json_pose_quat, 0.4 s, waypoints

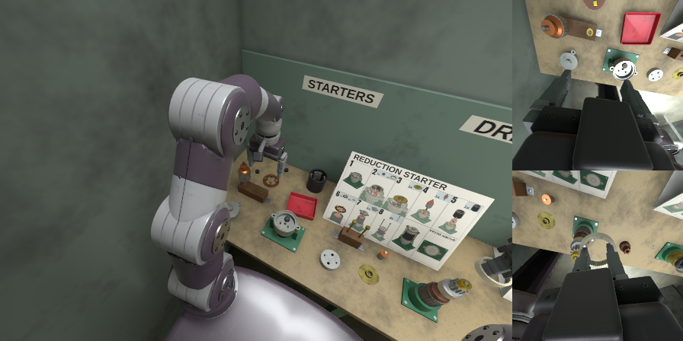R 429 -409 246, 1 0 -100, 41 -91 1, 33. L 429 232 281, 0 0 -100, 0 -100 0, 94. Base. Camera 11 37 794, 57 32 -75, 48 -88 0
{"right": {"position": [0.429, -0.409, 0.246], "rotation": [0.002, 0.978, 0.211, 0.005], "gripper": 0.033}, "left": {"position": [0.429, 0.232, 0.281], "rotation": [0.000, -1.000, 0.000, 0.002], "gripper": 0.094}, "base": [0.000, 0.000, 0.000]}

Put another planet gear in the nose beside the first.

{"right": {"position": [0.428, -0.409, 0.247], "rotation": [0.002, 0.978, 0.211, 0.004], "gripper": 0.073}, "left": {"position": [0.428, 0.232, 0.281]}, "base": [0.001, 0.017, 0.000]}
